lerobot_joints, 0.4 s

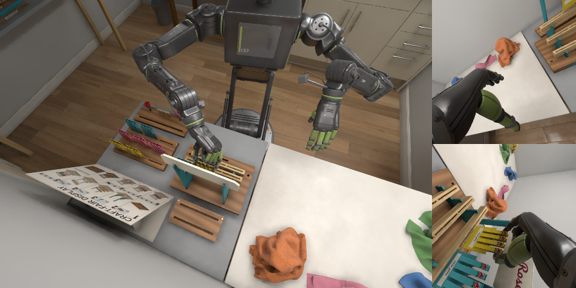R joints 88 36 -80 87 76 -48 -39, 640 -96 257, 64 -12 -76, 18 98 0, 33, tips 15 14 124, 15 78 125, 6 45 63, -11 43 55, -22 41 51. L joints 52 56 -31 130 57 -102 50, 435 250 235, 0 0 -100, -100 0 0, 96, tips 15 12 123, 21 -106 124, 4 -106 125, -13 -107 122, -28 -104 102. Torso joints 416. Base. Camera 870 13 876, -45 -13 -88, -21 98 -3
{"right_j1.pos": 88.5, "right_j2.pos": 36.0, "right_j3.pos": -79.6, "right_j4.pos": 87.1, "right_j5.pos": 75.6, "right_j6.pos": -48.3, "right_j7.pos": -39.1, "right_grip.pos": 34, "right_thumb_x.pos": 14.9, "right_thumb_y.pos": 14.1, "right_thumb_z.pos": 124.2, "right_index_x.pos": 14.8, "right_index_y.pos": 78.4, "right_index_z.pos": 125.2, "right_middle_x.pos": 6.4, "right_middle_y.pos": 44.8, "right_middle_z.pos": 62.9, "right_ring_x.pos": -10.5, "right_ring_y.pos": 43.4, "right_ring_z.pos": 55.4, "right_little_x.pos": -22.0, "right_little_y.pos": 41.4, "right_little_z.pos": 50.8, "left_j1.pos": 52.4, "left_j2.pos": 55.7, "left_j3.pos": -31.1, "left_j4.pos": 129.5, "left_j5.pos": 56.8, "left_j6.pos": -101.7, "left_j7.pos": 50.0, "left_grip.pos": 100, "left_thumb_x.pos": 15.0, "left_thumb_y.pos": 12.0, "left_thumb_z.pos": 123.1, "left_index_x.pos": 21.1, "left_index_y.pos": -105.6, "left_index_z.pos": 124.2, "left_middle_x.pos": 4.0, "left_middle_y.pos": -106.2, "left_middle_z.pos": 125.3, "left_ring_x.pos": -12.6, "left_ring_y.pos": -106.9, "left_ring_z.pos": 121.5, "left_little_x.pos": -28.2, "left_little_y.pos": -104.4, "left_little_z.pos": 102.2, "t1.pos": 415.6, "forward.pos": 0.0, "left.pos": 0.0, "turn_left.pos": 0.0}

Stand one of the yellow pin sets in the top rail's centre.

{"right_j1.pos": 87.0, "right_j2.pos": 36.0, "right_j3.pos": -79.8, "right_j4.pos": 86.8, "right_j5.pos": 75.1, "right_j6.pos": -47.3, "right_j7.pos": -39.3, "right_grip.pos": 18, "right_thumb_x.pos": 15.4, "right_thumb_y.pos": 28.2, "right_thumb_z.pos": 122.5, "right_index_x.pos": 16.0, "right_index_y.pos": 65.0, "right_index_z.pos": 123.5, "right_middle_x.pos": 6.4, "right_middle_y.pos": 44.3, "right_middle_z.pos": 63.5, "right_ring_x.pos": -10.8, "right_ring_y.pos": 43.7, "right_ring_z.pos": 55.2, "right_little_x.pos": -21.6, "right_little_y.pos": 41.3, "right_little_z.pos": 50.8, "left_j1.pos": 52.4, "left_j2.pos": 55.7, "left_j3.pos": -31.1, "left_j4.pos": 129.5, "left_j5.pos": 56.8, "left_j6.pos": -101.7, "left_j7.pos": 50.0, "left_grip.pos": 100, "left_thumb_x.pos": 15.0, "left_thumb_y.pos": 12.0, "left_thumb_z.pos": 123.1, "left_index_x.pos": 21.1, "left_index_y.pos": -105.6, "left_index_z.pos": 124.2, "left_middle_x.pos": 4.0, "left_middle_y.pos": -106.2, "left_middle_z.pos": 125.3, "left_ring_x.pos": -12.6, "left_ring_y.pos": -106.9, "left_ring_z.pos": 121.5, "left_little_x.pos": -28.2, "left_little_y.pos": -104.4, "left_little_z.pos": 102.2, "t1.pos": 415.6, "forward.pos": 0.2, "left.pos": 0.2, "turn_left.pos": 0.0}
